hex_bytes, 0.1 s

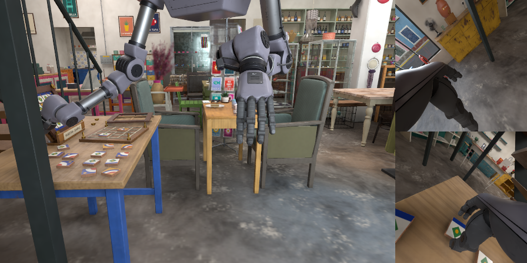R -623 354 892, 0 100 0, -99 0 -16, 57, tips 15 11 124, 24 83 125, 5 83 125, -11 40 66, -27 38 59. L 106 157 560, 0 100 0, 15 0 99, 96, tips 15 12 123, 26 -105 124, 5 -106 125, -16 -106 122, -40 -102 103. Base. Camera 1162, 0 27 96, 100 1 0

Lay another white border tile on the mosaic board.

7F18038508008008007227FF8258008007CE8008007CA800800800800800800800800800800800800800000800800800800800800800800800800800800800800800800800800
